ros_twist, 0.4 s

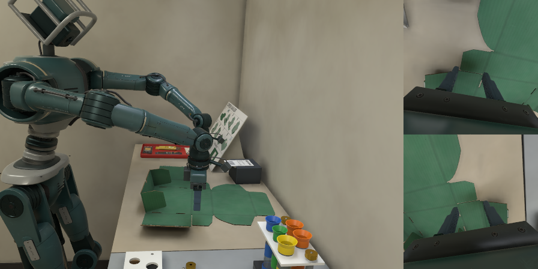R 577 -204 932, -1 11 -99, 6 -99 -11, 56. L 566 132 908, -1 -9 -100, 6 -99 9, 55. Base. Camera 617 -1209 1403, -3 97 -24, 100 5 5

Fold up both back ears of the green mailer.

right_twist: {linear: {x: 0.032, y: 0.012, z: -0.134}, angular: {x: -0.06, y: 0.00, z: 0.00}}
right_gripper: {position: 0.056}
left_twist: {linear: {x: 0.010, y: -0.003, z: -0.085}, angular: {x: 0.02, y: 0.00, z: 0.01}}
left_gripper: {position: 0.055}
cmd_vel: {linear: {x: 0.000, y: 0.000}, angular: {z: 0.000}}
